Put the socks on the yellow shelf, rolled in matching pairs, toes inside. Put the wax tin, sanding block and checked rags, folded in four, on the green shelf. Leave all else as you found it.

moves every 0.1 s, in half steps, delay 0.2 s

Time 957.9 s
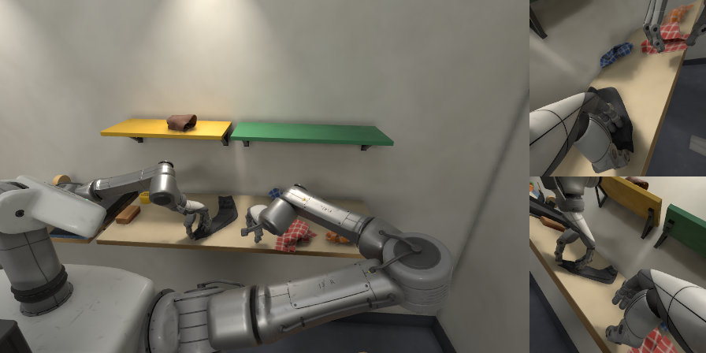C525 R493638436491595529470469590038t514524634i525578636m506578635r489579631e565584337 L442650452499600498441497420040t514477634i525421635m507421636r488421632e341611436

L488502479
L488502477500498500500
L488502477500496500500
L487502477m500501500
L488502477500496500500
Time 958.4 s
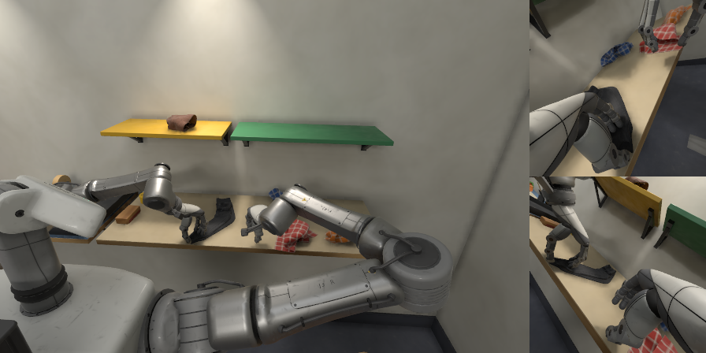C525 R493638436491595529470469590038t514524634i525578636m506578635r489579631e565584337 L439650447499600499443498418040t514477634i525421635m507421636r488421632e339611436

L488502479
L490502479500496500500
L490502479502496498500
L490502479507496495500
L490504481512496492500
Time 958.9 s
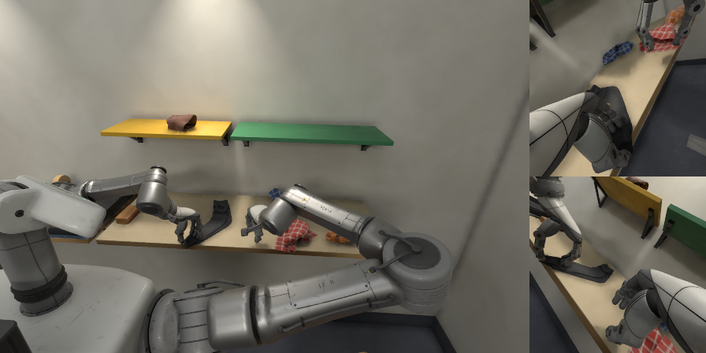C525 R493638436491595529470469590038t514524634i525578636m506578635r489579631e565584337 L437651442500600500446500416040t514477634i525421635m507421635r488421632e337610436

L492506482517496489500i499501501
L493508486519496488500
L494508491519498490500
L495508493517500489500m500501499
L497508495517500489500i500501499
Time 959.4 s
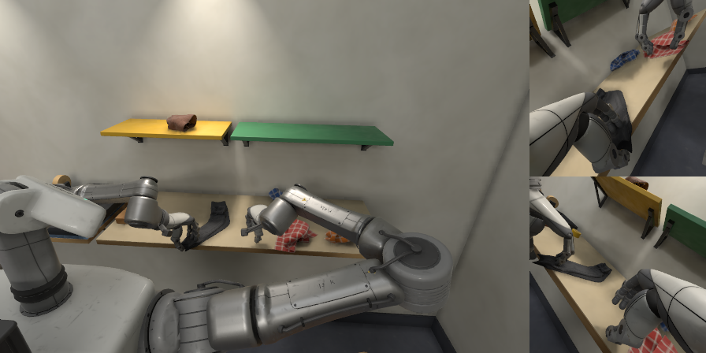C525 R493638436491595529470469590038t514524634i525578636m506578635r489579631e565584337 L436652439509598515449518416040t514477634i524421636m507421636r488421632e334612435

L497508495517500489500
L497508495517500489500i501501499m500501500
L497506495517500489500
L496506497517500489500e491528494
L496508497516500491500
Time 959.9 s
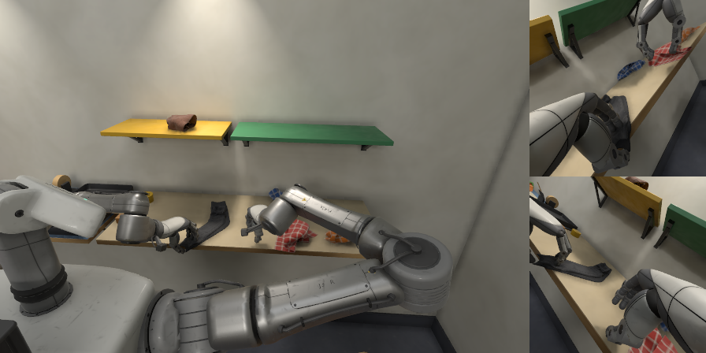C525 R493638436491595529470469590038t514524634i525578636m506578635r489579631e565584337 L436653439519593530452536420039t514477634i525422635m506421635r488421632e332616434

L496506497516498491500m500501501
L498506498514498491500
L498504498511500494500m500500501
L498504498i500499500
hold
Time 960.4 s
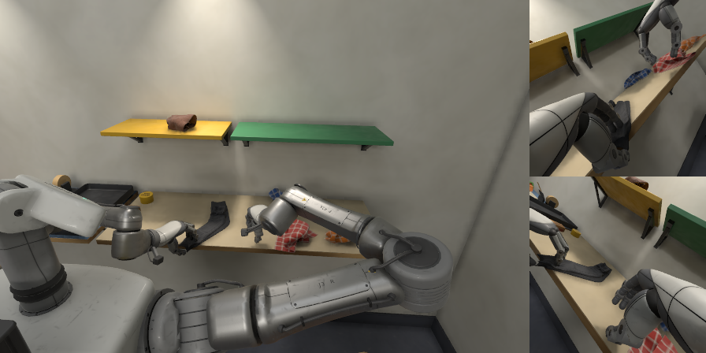C525 R493638436491595529470469590038t514524634i525578636m506578635r489579631e565584338 L436654439526587542455550426039t514477634i525422635m507422635r488421632e330622433

hold
hold
L498500502503504496500t500498500i500503500m500504500r500504500
L499500504505508495500t501496500i500504500m500506500r500506500
L499500504505510495500i500504500
L499500504505510495500t500497500i500504500m500505499r500504500e473512490
